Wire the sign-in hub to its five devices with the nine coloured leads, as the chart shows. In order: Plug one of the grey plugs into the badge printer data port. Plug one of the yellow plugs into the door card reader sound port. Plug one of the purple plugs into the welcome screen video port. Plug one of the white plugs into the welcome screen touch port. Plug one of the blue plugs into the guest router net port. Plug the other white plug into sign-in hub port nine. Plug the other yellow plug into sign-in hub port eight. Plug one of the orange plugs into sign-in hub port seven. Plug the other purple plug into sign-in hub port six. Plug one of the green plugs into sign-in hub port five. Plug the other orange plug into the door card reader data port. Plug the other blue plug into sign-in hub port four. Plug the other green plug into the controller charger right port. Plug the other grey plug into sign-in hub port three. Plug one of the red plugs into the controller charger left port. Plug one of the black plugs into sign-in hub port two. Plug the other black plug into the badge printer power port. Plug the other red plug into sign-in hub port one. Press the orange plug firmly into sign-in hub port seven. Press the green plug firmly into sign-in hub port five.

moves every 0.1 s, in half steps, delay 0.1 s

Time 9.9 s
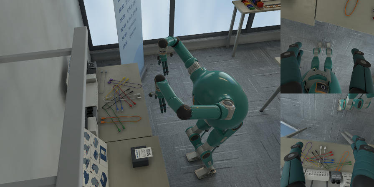C543 R532820658499600501531501405126t500425646i512574647m488574647e562797716 L522836571501600500470500595126t500575645i512426647m488426647e554786504

hold
R500494500e506488502 L500492500
R502478501499500502500e510472502 L502476501499500502500e499494502
R502460501e510458502 L502458501e499486504
R502450501e503454499 L500448500e504474505
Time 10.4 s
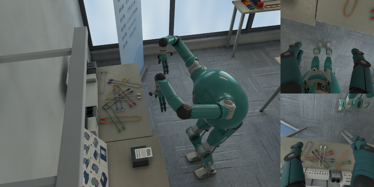C543 R532816658499600500531501405126t500425646i512574647m488574647e563795716 L522832571500600500470500595126t500575645i512426647m488426647e554785505

R502448501502500501500e501454498 L500446500e508464506
R500454500e501456498 L502456501500500500500e510466507
R500464500e504460501 L501468498e509474504
R498476499e508460503 L498480499e509480504
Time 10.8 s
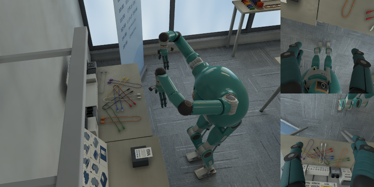C543 R533805658498600501531501405126t500425646i512574647m488574647e564785715 L522820571500600500470500595126t500575645i512426647m488426647e555778506

R497496501499500497500 L498500499499500497500
R497504501499500497500 L497506501
L498508499501500498500
hold
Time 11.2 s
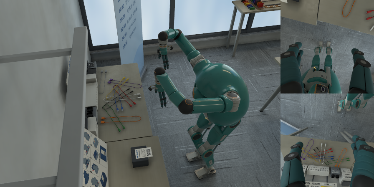C543 R532805658500600501531501405126t500425646i512574647m488574647e565780716 L522821571501600500470501595126t500575645i512426647m488426647e556777507

R501496498
hold
hold
hold
R500500500
